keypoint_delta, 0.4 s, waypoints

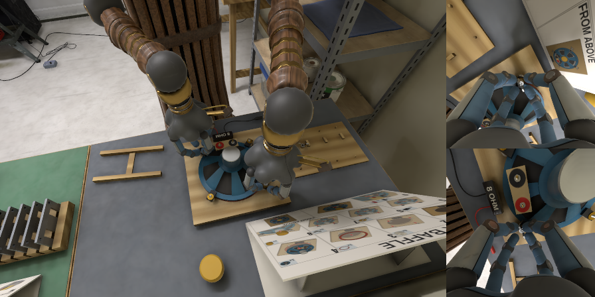R -98 559 385, 11 99 2, -70 9 -71, 17, tips 0 -19 178, 19 -1 178, 8 18 178, -18 0 178. L 99 558 260, 0 100 1, 45 1 -89, 24, tips 0 23 179, 22 -4 178, -3 -21 179, -24 2 179. Base. Camera 621, -3 83 56, 100 4 0

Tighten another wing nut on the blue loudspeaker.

R495478496503501504495501495t500499501i502500500m491504502r497500501 L504476504499500505500500494t500496500i502505502m502504500r500497501 B500500500
